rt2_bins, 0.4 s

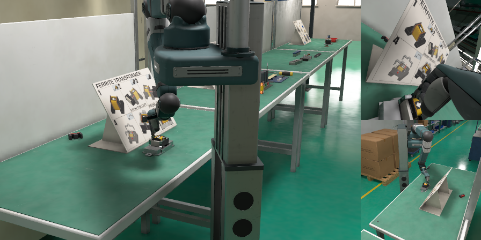R 154 -351 69, 6 -32 -95, 23 -92 32, 0, tips 21 44 80, 17 47 124, 6 44 74. Base. Camera 199 1345 608, -9 -96 -28, -100 9 0

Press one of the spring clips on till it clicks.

0 128 128 120 128 128 128 255 128 128 128 128 128 128 128 128 128 128 128 128
